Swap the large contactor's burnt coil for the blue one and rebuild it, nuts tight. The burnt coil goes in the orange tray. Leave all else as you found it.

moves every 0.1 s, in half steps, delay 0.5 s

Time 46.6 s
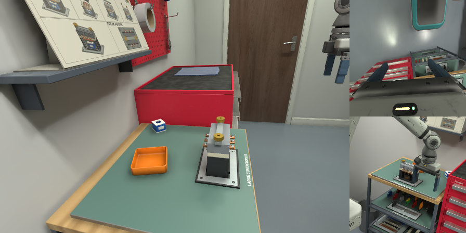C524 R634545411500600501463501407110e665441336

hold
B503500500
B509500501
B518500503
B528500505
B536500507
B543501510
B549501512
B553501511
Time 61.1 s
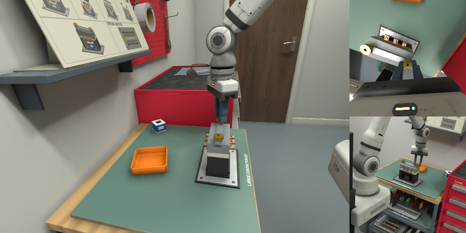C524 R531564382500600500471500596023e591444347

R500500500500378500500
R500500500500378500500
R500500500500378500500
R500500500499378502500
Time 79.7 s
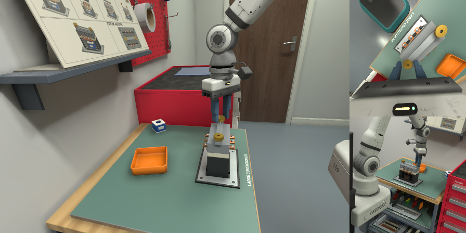C524 R531563382500600500410500457034e591443347

R500500500501622498500
R501500498501620498500
R500498500500622500500
R500500500500596500479
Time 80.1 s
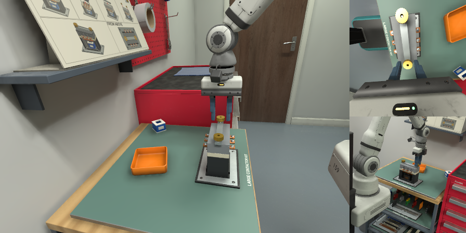C524 R531563382500600500408500539034e591443347

R500500500500552500500
hold
hold
hold
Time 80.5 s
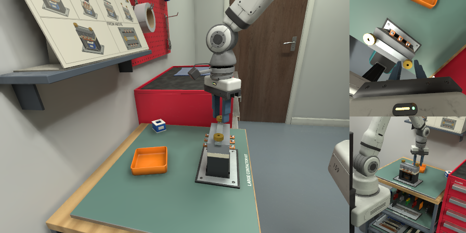C524 R531563382500600500467500594034e591443347

R500500500500500500500
R500500500500476500500
R500500500500434500500
R500500500500398500500
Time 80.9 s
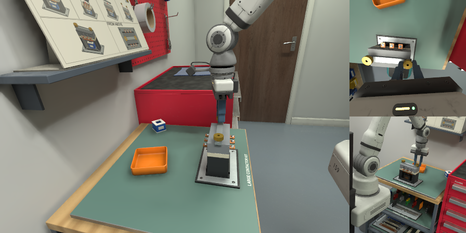C524 R531563382500600499510501599024e591443347

R500500500500384500500
R500500500499382502500
R500500500499382502500
R500500500499384502500
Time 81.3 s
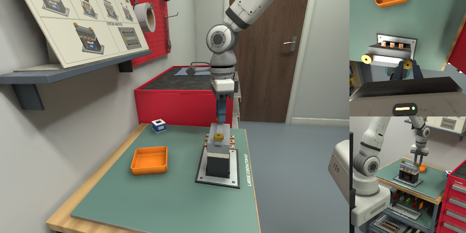C524 R531563382500600500500500600023e591443347

R500500500499384502500
R500500500499382502500
R500500500500382500500
R500500500500382500500
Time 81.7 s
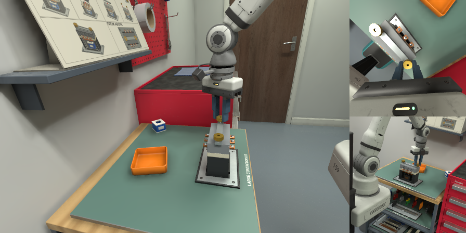C524 R531563382500600500429500571023e591443347

R500500500498382499500
R500500500497382501500
R500500500497382501500
R500500500499382502500
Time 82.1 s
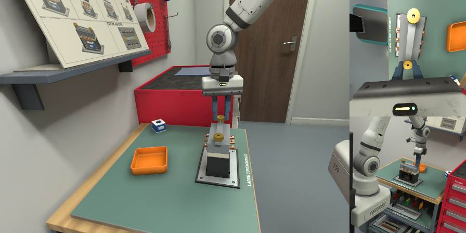C524 R531563382500600500400500498023e591443347

R500500500499382502500
R500500500499384502500
R500500500499384502500
R500500500497382501500
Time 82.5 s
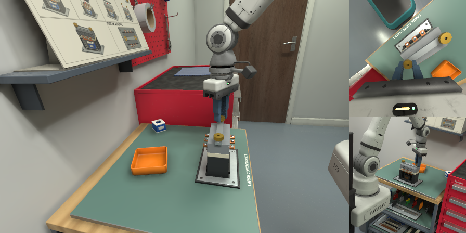C524 R531563382500600500432500426023e591443347

R500498500498382499500
R500498500500382500500
R500496500499382502500
R500496500499382502500
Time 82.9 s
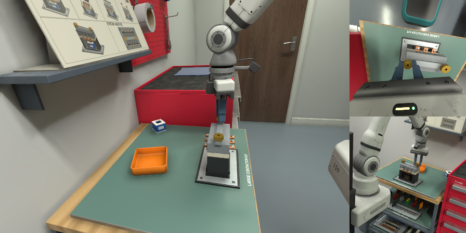C524 R531563382500600500506500400023e591443347

R500494500499384502500
R500496500500406500500
R502496501500450500500
R500500500500484500500
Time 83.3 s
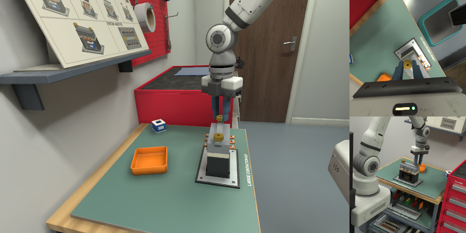C524 R531563382500600500577500436023e591443347

R500500500
hold
hold
R500486500
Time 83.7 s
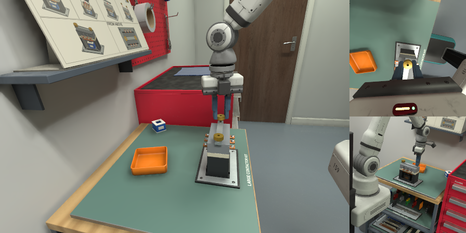C524 R531562382500600500600500501023e592443347

R503472502500506500500
R510466511500526500500
R520474521500552500500
R529496533500580500500
R540522539501598498500
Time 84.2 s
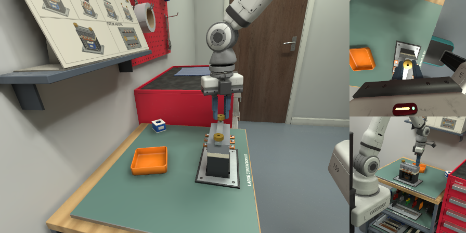C524 R531562382500600500600500503023e592443347

R543544541501608498500
R542556543501608498500
R540562542501604498500
R541566540501602498500
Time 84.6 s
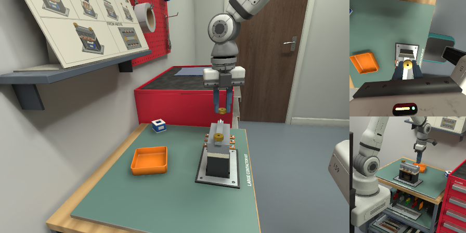C524 R533557384500600500599500486023e596442346

R538570538503600499500
R537574536503596499500
R532576533500584500500
R528574528500570500500
